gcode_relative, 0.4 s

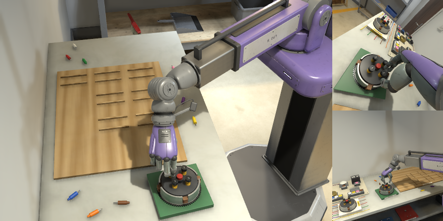R 661 244 953, 0 0 -100, 40 92 0, 28, tips 15 26 122, 23 69 123, 7 69 122, -9 31 78, -18 32 70. Base. Camera 997 916 1847, -32 -67 -67, -90 43 0

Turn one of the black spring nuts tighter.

G91 G1 X-1.1 Y1.2 Z-6.6 A0.1 B-0.7 C-5.9 S28.7
